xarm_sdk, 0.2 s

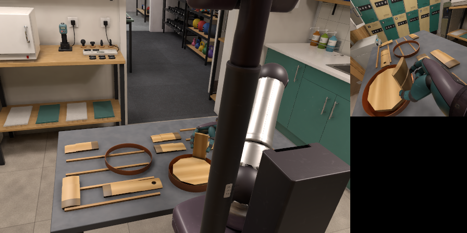R 462 -52 76, -60 46 -66, 60 80 1, 35, tips 16 13 125, 15 79 125, 6 45 62, -10 43 56, -22 42 51. Base. Camera -414 386 729, 83 -30 -47, -30 -95 7
arm.set_servo_cartesian([461.7, -52.3, 76.2, 179.5, -48.5, 143.3])
arm.set_gripper_position(306)
arm.move_thumb(16.3, 12.7, 124.6)
arm.move_index(15.3, 79.3, 125.2)
arm.move_middle(6.3, 45.4, 62.3)
arm.move_ring(-9.7, 42.7, 56.0)
arm.move_little(-21.8, 41.6, 51.2)
base.move(0.0, 0.0, 0.0)

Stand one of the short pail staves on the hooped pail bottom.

arm.set_servo_cartesian([461.7, -51.6, 73.9, 179.5, -48.5, 143.3])
arm.set_gripper_position(174)
arm.move_thumb(16.7, 25.7, 123.5)
arm.move_index(15.6, 67.0, 124.4)
arm.move_middle(6.4, 45.4, 62.3)
arm.move_ring(-9.8, 42.5, 56.0)
arm.move_little(-21.3, 41.2, 51.6)
base.move(0.1, -0.2, 0.0)
